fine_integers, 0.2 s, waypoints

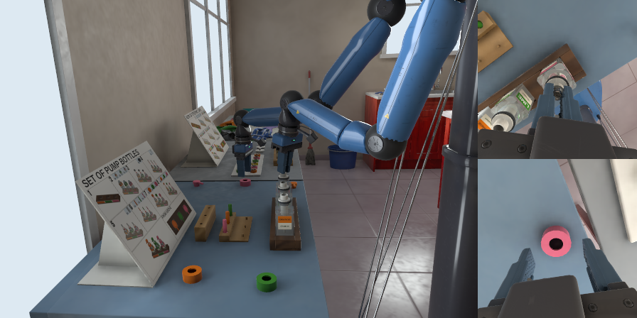R 572 -393 59, 1 0 -100, -26 -97 0, 66. L 410 -103 156, 13 -12 -98, -70 -71 0, 12. Base. Camera 416 1052 499, 12 -96 -26, -99 -11 -5
57207,-39288,5908,-31146,4053,-78,6637,40978,-10271,15594,28379,-11691,2516,1205,0,0,0

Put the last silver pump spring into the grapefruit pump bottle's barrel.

57106,-39239,6006,-31115,3894,-220,6637,40986,-10276,15636,28373,-11686,2539,2305,4,42,-6
